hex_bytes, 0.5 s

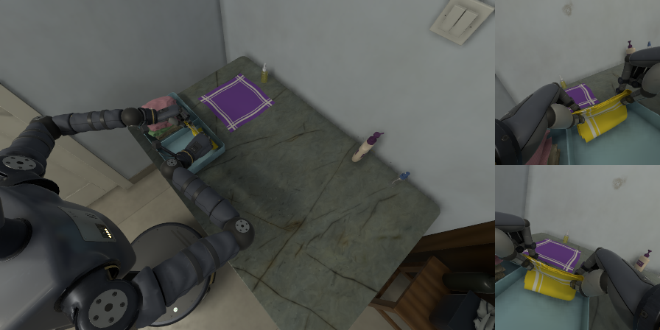R -194 777 496, 6 82 57, 68 -46 57, 0, tips 15 38 125, 17 53 126, 7 45 63, -10 42 56, -22 42 51. L -263 776 577, 58 81 -3, -68 46 -57, 0, tips 13 -37 126, 16 -53 126, 6 -45 64, -10 -43 56, -22 -42 51. Base. Camera 876, -2 90 44, 100 2 0

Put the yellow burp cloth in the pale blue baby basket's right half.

7FD7B5814800800800FFC8008008008008008008008008008008008008008008007FB84280E800800800FFF800800800800800800800800800800800800800800800800800800
